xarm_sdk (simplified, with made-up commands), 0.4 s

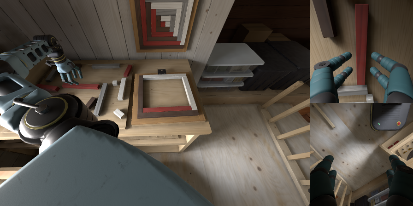R 309 -350 210, 0 0 -100, 0 100 0, 112, tips 19 -66 131, 19 66 131, -19 66 131, -19 -66 131. L 207 741 81, 0 0 -100, 82 57 0, 40, tips 18 28 131, 19 -28 131, -19 -28 131, -19 28 131. Base. Head 38 55. Camera 108 45 553, 45 35 -82, 61 -79 0
right.set_servo_cartesian([309.5, -349.8, 209.9, 180.0, 0.0, -180.0])
right.set_gripper_position(850)
right.move_thumb(18.6, -65.9, 131.1)
right.move_index(18.6, 65.8, 131.2)
right.move_middle(-18.6, 65.7, 131.2)
right.move_ring(-18.6, -65.7, 131.2)
left.set_servo_cartesian([206.6, 741.0, 80.5, 180.0, 0.0, 124.8])
left.set_gripper_position(302)
left.move_thumb(18.5, 28.0, 130.7)
left.move_index(18.6, -27.9, 130.6)
left.move_middle(-18.6, -27.5, 130.7)
left.move_ring(-18.6, 27.9, 130.9)
base.move(0.0, 0.0, 0.0)
head.move(37.9, 55.1)

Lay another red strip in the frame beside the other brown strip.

right.set_servo_cartesian([309.4, -349.9, 209.9, 180.0, 0.1, -180.0])
right.move_thumb(18.6, -65.8, 131.2)
right.move_index(18.6, 65.7, 131.2)
left.set_servo_cartesian([206.3, 741.1, 47.7, 180.0, -0.1, 124.8])
left.move_index(18.6, -28.0, 130.6)
left.move_middle(-18.6, -27.7, 130.7)
left.move_ring(-18.6, 27.7, 130.9)
base.move(-0.1, 0.1, 0.0)
head.move(37.8, 55.0)
